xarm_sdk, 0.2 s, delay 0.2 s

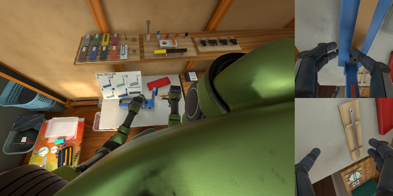R 319 -392 114, 33 -23 -92, 80 -45 40, 102, tips 0 -60 145, 12 59 146, -12 59 146. L 396 -151 98, -8 -16 -98, 88 -48 0, 30, tips 0 24 145, 12 -23 147, -12 -23 147. Base. Head -27 66. Camera 85 -27 997, 36 -19 -91, -46 -89 0
right.set_servo_cartesian([319.2, -392.5, 113.6, 156.4, 2.2, 59.6])
right.set_gripper_position(685)
right.move_thumb(0.0, -60.0, 145.3)
right.move_index(11.5, 58.7, 146.3)
right.move_middle(-11.5, 58.7, 146.3)
left.set_servo_cartesian([396.3, -150.8, 98.3, 179.9, 10.2, 61.5])
left.set_gripper_position(204)
left.move_thumb(0.0, 24.3, 145.3)
left.move_index(11.5, -23.1, 146.7)
left.move_middle(-11.5, -22.8, 146.8)
base.move(0.0, 0.0, 0.0)
head.move(-27.3, 66.0)

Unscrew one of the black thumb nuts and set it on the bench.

right.set_servo_cartesian([319.6, -393.0, 113.3, 156.4, 2.2, 59.5])
right.set_gripper_position(689)
right.move_thumb(0.0, -60.2, 145.3)
right.move_index(11.5, 59.1, 146.2)
right.move_middle(-11.5, 59.1, 146.2)
left.set_servo_cartesian([374.2, -189.8, 96.4, 180.0, 10.1, 61.5])
left.set_gripper_position(201)
left.move_index(11.5, -23.2, 146.7)
left.move_middle(-11.5, -22.1, 146.7)
base.move(-0.1, 0.0, 0.0)
